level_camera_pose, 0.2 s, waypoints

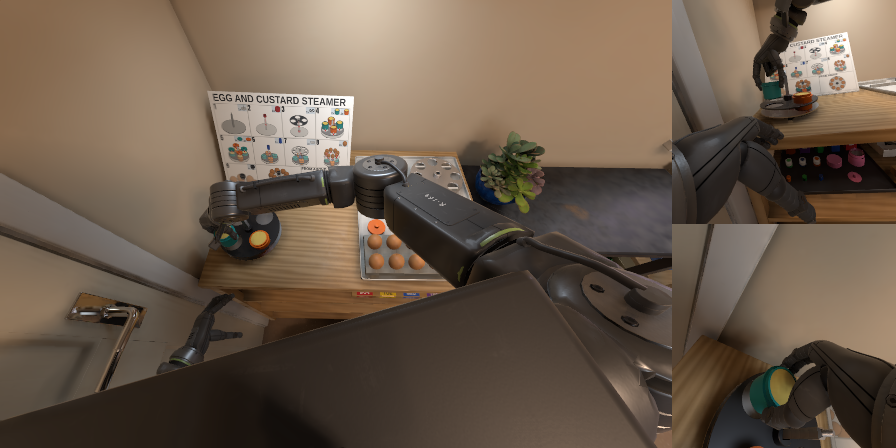R -301 539 281, 1 100 1, -93 1 36, 46, tips 13 9 104, 20 67 105, 6 67 105, -8 35 48, -18 34 43. L -263 623 84, 48 78 41, 33 27 -90, 81, tips 13 10 103, 18 -89 104, 3 -90 105, -11 -90 102, -24 -88 86. Base. Head -15 60. Camera 631, 0 87 50, 100 0 0
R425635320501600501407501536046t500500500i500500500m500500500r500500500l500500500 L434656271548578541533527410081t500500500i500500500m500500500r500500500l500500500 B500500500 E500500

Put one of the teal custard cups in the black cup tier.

R424639320503600505407501536031t501513499i499493499m500494499l501499501
